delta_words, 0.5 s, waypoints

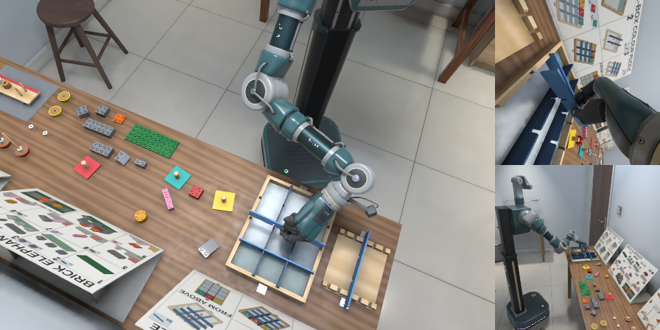R 131 831 254, -58 79 17, -39 -8 -92, 0, tips 15 41 124, 24 54 126, 6 55 125, -10 43 56, -22 42 51. Base. Camera 901, 3 89 46, 100 -3 0

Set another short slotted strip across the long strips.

R right 2 down 19 away 1t503516494i498492497m499493497r500500500l501499500
